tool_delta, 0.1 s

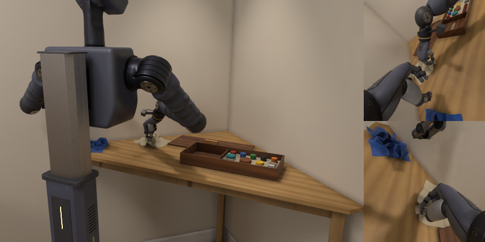R -169 498 1634, 0 100 0, -63 0 78, 0, tips 15 40 123, 17 55 124, 7 45 63, -10 43 56, -22 42 51. L -330 379 1603, 0 100 0, -93 0 -38, 34, tips 15 -22 124, 24 -72 125, 6 -72 125, -10 -40 66, -21 -39 60. Base. Camera 550, 0 24 97, 100 -1 0

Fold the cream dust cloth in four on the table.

R506487498500500500500t503517493i503484493m500500500r500500500l500500500 L500500500500500500501t500500500i500500500m500500500r500500500l500499499 B500500500
